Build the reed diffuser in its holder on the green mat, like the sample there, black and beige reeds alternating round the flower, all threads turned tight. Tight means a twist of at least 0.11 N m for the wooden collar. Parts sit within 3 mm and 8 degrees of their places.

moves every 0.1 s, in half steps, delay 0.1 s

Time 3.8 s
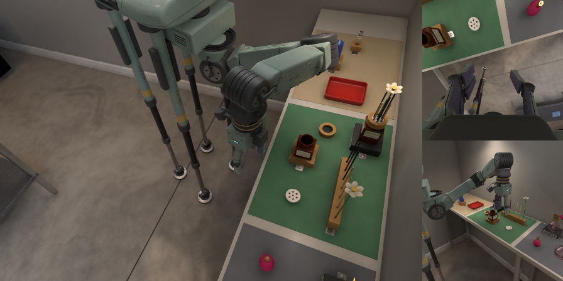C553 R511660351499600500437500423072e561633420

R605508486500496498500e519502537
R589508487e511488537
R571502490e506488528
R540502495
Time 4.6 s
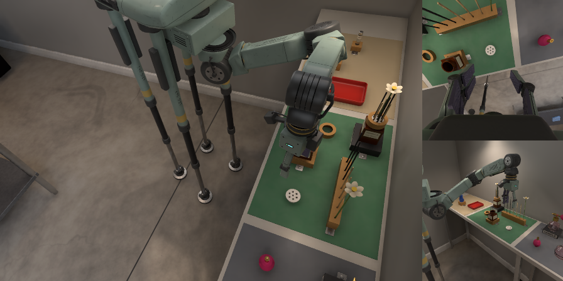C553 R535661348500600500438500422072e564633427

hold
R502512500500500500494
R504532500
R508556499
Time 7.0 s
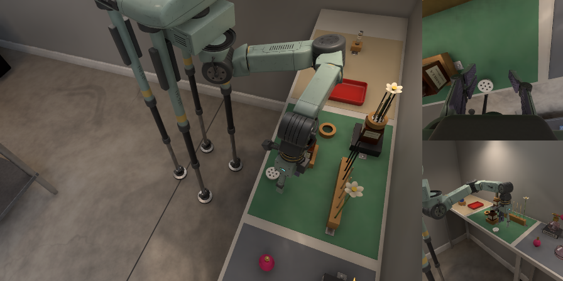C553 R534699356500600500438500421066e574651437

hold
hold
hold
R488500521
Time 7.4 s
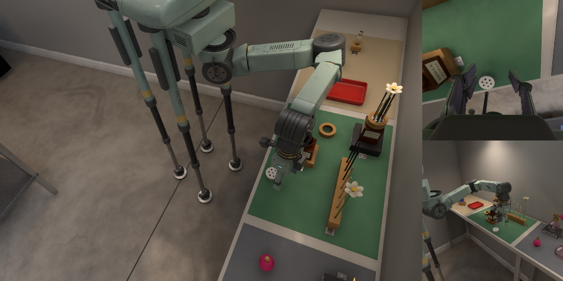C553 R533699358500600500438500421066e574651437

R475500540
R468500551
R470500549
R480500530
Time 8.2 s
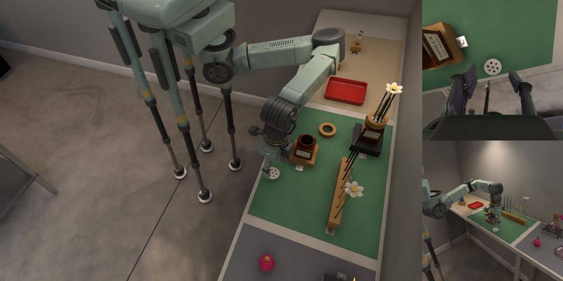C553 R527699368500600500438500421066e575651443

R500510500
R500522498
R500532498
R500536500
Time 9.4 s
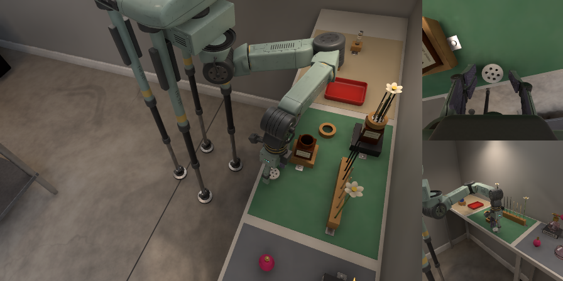C553 R526708368500600500438500421066e576655443

hold
hold
hold
hold
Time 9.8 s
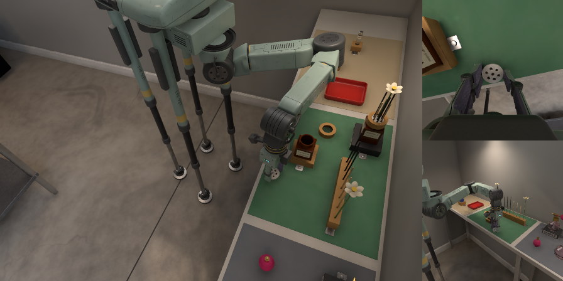C553 R526708368500600500438500421043e576655443

R500496500500498500500
R504474502500492500500
R510446505500484500500
R523424516500476500500
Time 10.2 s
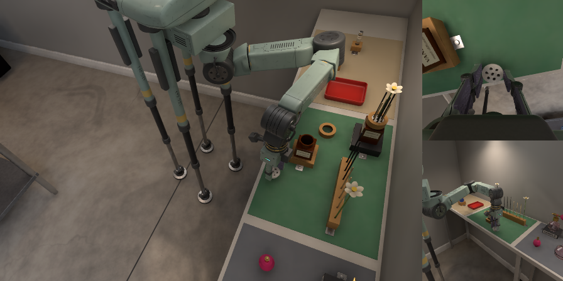C553 R527705368500600500441500419042e576654444

R538416525500472500500
R553416532500472500500
R563422537500474500500
R570436543500472500500
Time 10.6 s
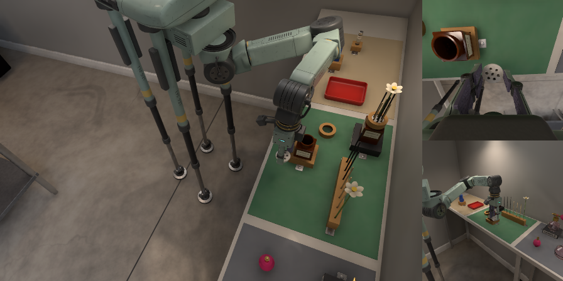C553 R536688374500600500458500409042e575646452

R572454544502472500500e490466571
R569484541502474500500e486464571
R563506537502476500500e489482563
R540520525500486500500e495502541
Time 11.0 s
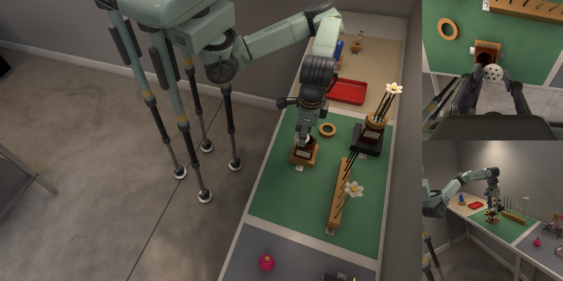C553 R551681384499600500478500402042e573640469

R521522512500494498500e500508520
R506516504500498498500
hold
hold
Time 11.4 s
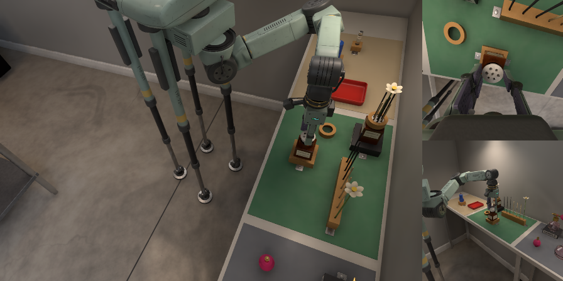C553 R554684385500600500481500402042e573641472

hold
R500502500
R500506500
R500510500
R500512500
R500510500
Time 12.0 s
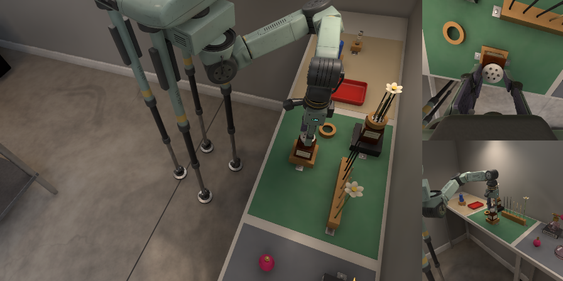C553 R554685385500600500481500402042e573641472

R500510500
R500510500
R500510500
R500508500
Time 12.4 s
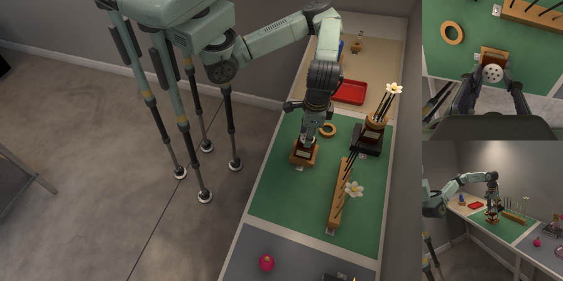C553 R554688385500600500481500402042e573643472

R500500500
hold
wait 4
R500500500500500500514
hold
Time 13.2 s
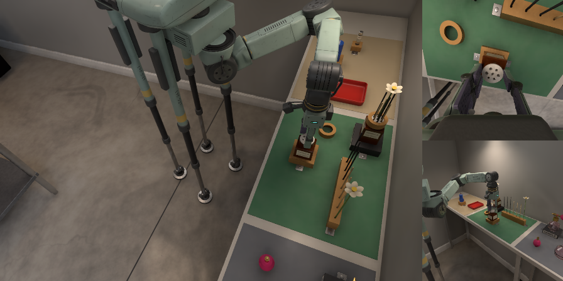C553 R554688385500600500481500402042e573643472

hold
hold
hold
hold
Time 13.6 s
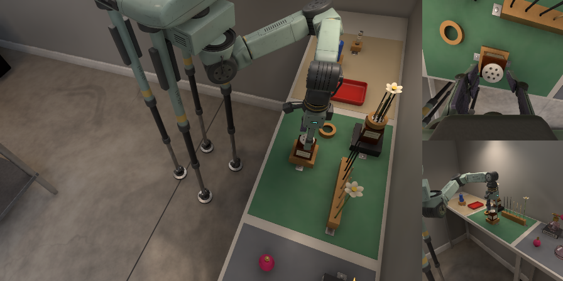C553 R554688385500600500481500402057e573643472

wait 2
R504488504500494500520
R511478509500486500500
R526482524500468500500
R539500539500450500500
R554516552500432500500
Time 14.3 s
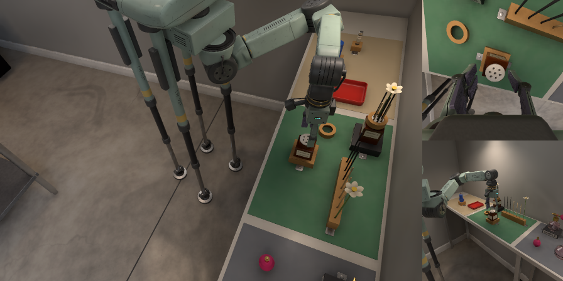C553 R556685387500600500491500400068e572641475

R559526556500424500500
R563532557500420500500
R561532557502420500500
R556536552500424500500
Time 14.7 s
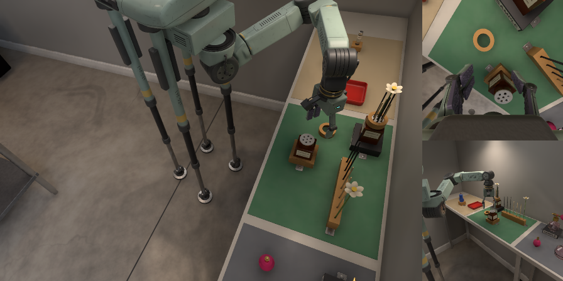C553 R570690400500600500549500413077e567640491

R548540544500430500500
R530544528500444500500
R515540513502460500500
R504526506502478500500
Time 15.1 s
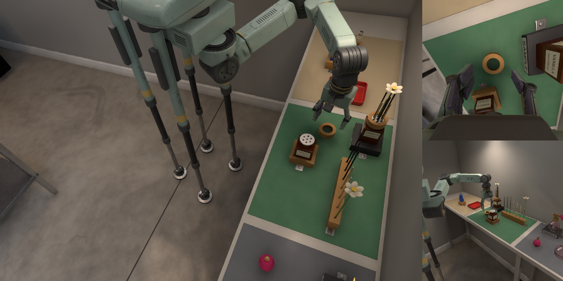C553 R578697408499600500581500441077e565641497

R500508502500492498500
hold
hold
R500512500
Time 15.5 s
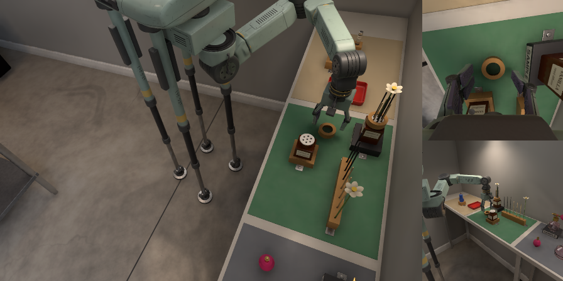C553 R578701408500600500586500449077e564642498

R500524500
R500534498
R500536498
R500530500
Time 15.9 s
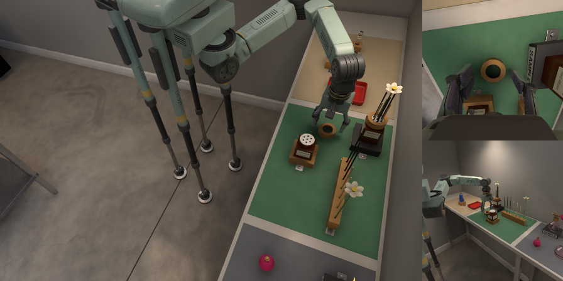C553 R578705408500600500586500449077e565643498

R500522500
hold
R500504500
hold
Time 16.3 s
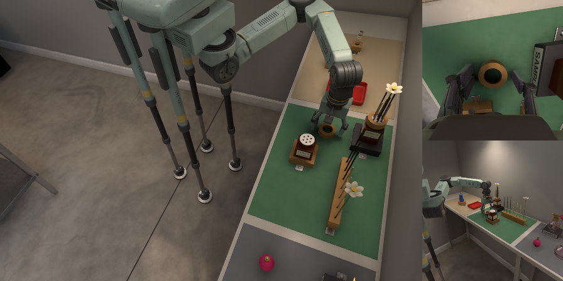C553 R578710408500600500586500449077e566646498

hold
R500500500500500500469
hold
hold
hold
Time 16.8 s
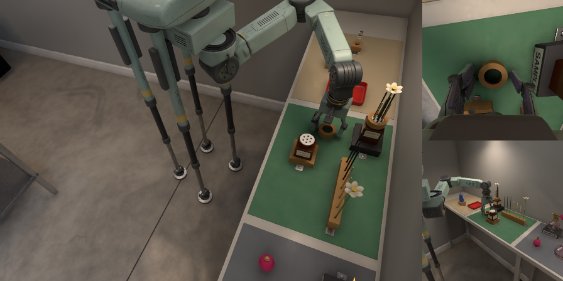C553 R578710408500600500586500449069e566646498

hold
hold
hold
hold
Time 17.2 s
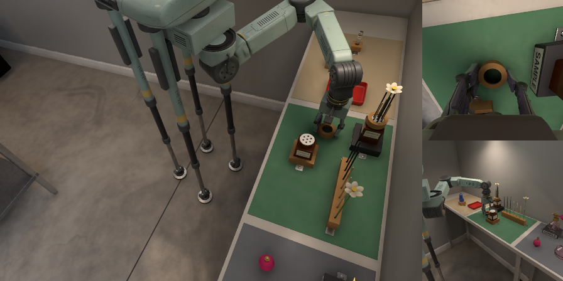C553 R578710408500600500586500449054e566646498

R500498500500496500500
R500488498500478500500
R498476498500456500500
R496464496500434500500
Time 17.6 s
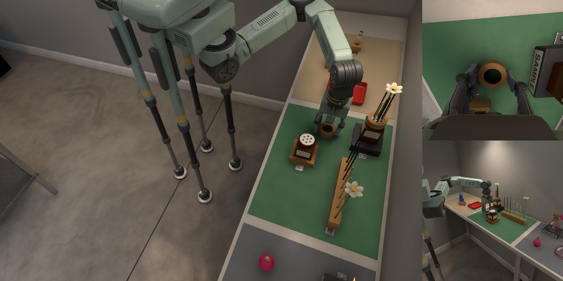C553 R578708408500600500591500458054e566645498

R494456494500422500500e496480494
R491452491500416500500e495478492
R487454487500416500500e501488488
R480454481500414500500e503486482
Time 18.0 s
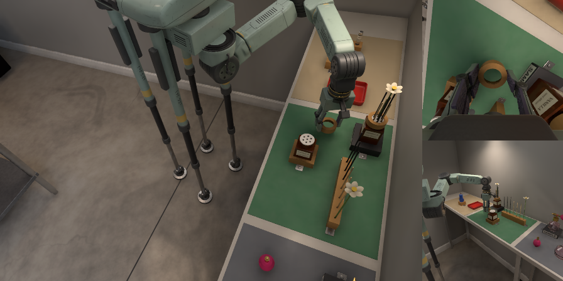C553 R576698406500600500598500519054e564638496

R474456476500416500500e508494477
R472456472500414500500e506486473
R470456472500414500500e508488469
R470456472500414500500e504480470
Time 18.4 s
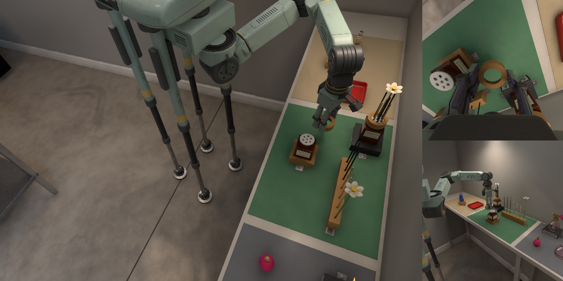C553 R572690402500600500575500566054e565637492

R470456472500414500500e504482470
R470458470500414500500e501478468
R470464470500416502500e505486467
R468478470500416502500e505488467
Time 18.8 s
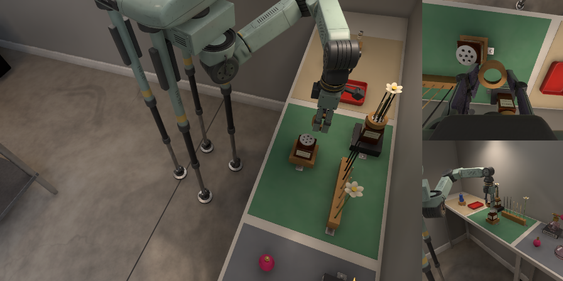C553 R565680395500600500517500599054e566632484

R467490468500414500500e511502465
R467500468500412500500e511504465
R468504470500416500500e511506465
R470508472500422500500e502490472
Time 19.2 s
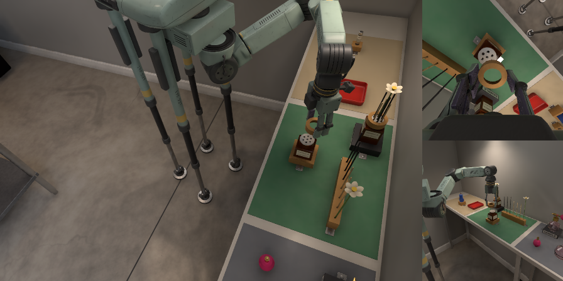C553 R559679389500600500464500593054e568632479

R476514478500436500500e502496476
R485518485500458500500e509512483
R491520493500480500500e513524491
R498514498e510518497
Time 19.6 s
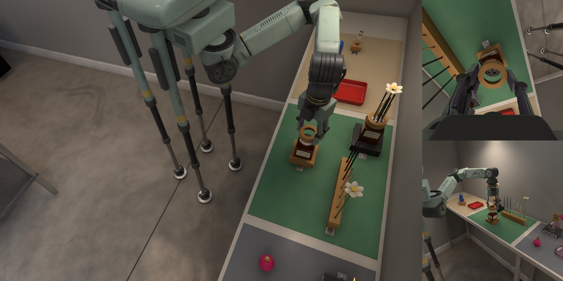C553 R554682385500600500431500573054e569632474

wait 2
R500500500
hold
R500504500
R500510500
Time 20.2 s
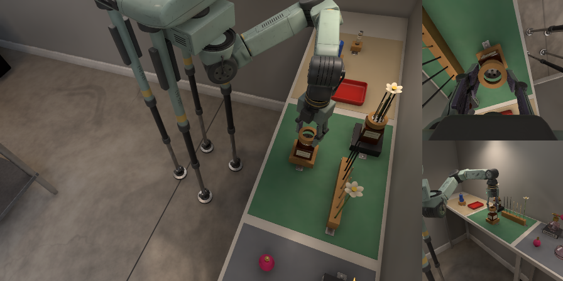C553 R554683385500600500430500572054e570635473

R500512500
R500512500
R500510500
R500512500
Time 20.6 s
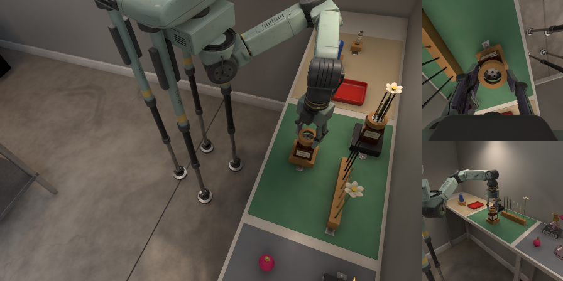C553 R554685385500600500430500572054e570635473

R500512500
R500510500
R500506500
hold
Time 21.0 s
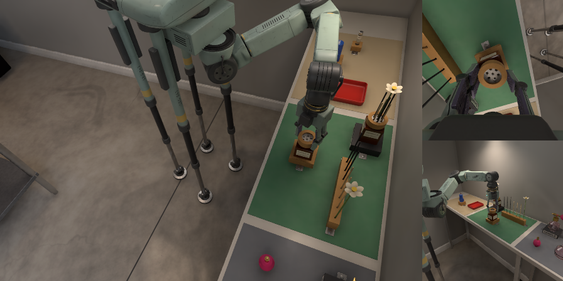C553 R554688385500600500430500572054e571636473

hold
R500502500500526500500
R500502500500556500500
R500502500500584500500
